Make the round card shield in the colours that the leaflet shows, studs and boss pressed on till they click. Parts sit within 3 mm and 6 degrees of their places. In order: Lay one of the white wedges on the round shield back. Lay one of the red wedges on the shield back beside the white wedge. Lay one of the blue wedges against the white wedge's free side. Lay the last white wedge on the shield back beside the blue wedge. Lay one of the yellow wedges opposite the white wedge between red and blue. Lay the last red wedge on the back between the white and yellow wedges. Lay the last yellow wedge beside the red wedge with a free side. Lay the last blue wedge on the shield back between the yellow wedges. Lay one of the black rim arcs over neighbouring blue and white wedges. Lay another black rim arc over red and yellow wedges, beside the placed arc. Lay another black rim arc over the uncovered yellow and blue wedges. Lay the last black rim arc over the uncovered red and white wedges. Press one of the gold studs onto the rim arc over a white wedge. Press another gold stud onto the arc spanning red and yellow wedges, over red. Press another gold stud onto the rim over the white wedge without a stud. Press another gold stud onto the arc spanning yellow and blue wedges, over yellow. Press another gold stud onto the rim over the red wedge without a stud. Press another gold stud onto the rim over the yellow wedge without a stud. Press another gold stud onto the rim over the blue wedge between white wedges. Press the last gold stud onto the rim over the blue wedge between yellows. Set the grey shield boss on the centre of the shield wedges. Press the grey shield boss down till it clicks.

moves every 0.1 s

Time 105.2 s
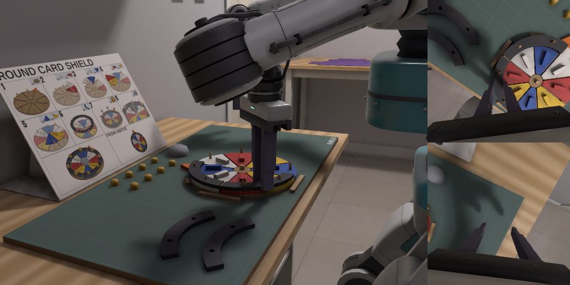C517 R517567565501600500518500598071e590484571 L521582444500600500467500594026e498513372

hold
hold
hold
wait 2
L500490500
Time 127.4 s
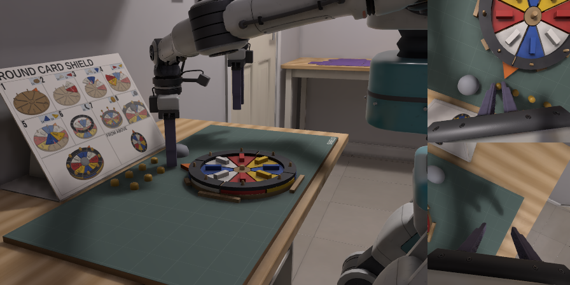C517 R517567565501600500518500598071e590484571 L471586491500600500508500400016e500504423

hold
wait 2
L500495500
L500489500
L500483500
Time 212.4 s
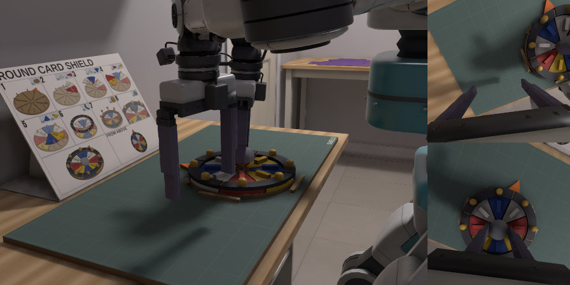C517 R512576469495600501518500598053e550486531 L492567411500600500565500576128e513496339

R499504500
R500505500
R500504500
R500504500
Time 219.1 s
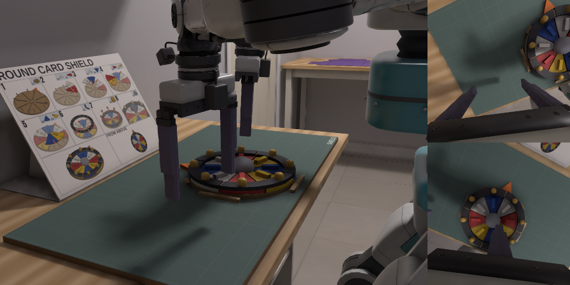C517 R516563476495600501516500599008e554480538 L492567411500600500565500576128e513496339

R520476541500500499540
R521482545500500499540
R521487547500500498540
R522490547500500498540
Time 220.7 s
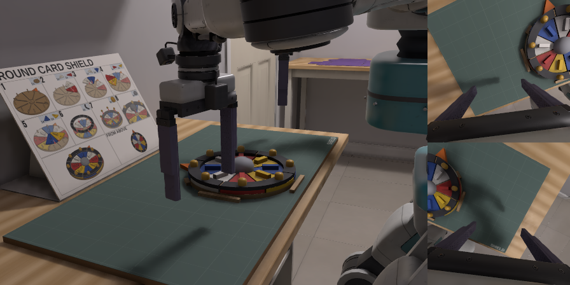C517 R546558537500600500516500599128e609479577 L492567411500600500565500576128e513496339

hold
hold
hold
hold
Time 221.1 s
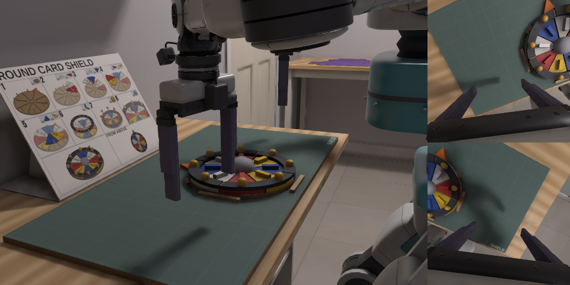C517 R546557537500600500516500599128e609479577 L492567411500600500565500576128e513496339

hold
hold
hold
hold
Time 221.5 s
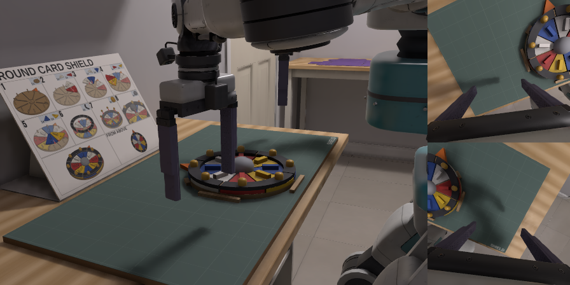C517 R546557537500600500516500599128e609479577 L492567411500600500565500576128e513496339

done
